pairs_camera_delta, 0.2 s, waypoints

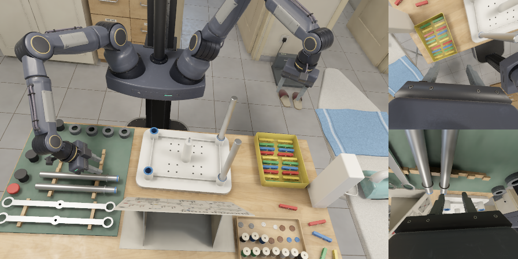R -369 138 1064, 45 42 79, -25 -79 56, 43. L 348 -135 1021, -13 60 79, -89 -42 18, 66. Base. Camera 1061, 13 -60 -79

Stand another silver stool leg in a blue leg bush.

R: position x=-22 y=+14 z=-4 rotation rx=-0.2 ry=+10.2 rz=+4.0 | L: position x=+0 y=+0 z=+0 | base forward=+0 left=+0 turn_left=+0.0
